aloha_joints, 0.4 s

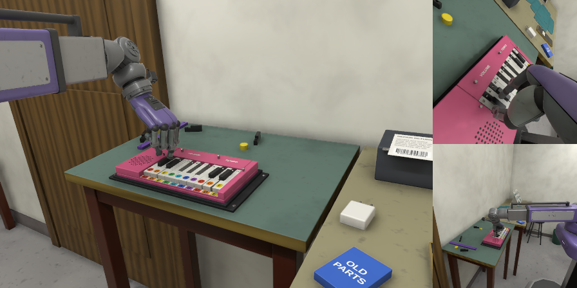R joints -7 84 102 -27 -94 102, 617 -14 916, -6 15 -99, -11 -98 -14, 2, tips 20 33 122, 21 63 122, 6 36 86, -9 32 78, -18 32 70. Torso joints 694. Base. Camera 31 -453 1214, 83 42 -37, 43 -90 -7
[-0.115, 1.463, 0.102, -0.479, -1.642, 1.777, 0.02, 0.020, 0.033, 0.122, 0.021, 0.063, 0.122, 0.006, 0.036, 0.086, -0.009, 0.032, 0.078, -0.018, 0.032, 0.070, 0.694, 0.000, 0.000, 0.000]

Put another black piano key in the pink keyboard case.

[-0.211, 1.498, 0.146, -0.526, -1.648, 1.743, 0.02, 0.020, 0.033, 0.122, 0.021, 0.064, 0.122, 0.007, 0.036, 0.086, -0.009, 0.031, 0.077, -0.018, 0.033, 0.071, 0.694, 0.000, 0.000, 0.000]
